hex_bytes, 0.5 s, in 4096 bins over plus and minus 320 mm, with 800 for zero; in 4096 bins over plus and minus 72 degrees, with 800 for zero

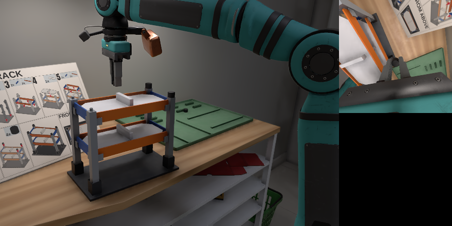R -152 205 865, 1 100 1, -50 0 86, 19. Camera 446, 1 33 95, 100 -4 0

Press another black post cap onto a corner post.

AAE6B37827FC801776FFF
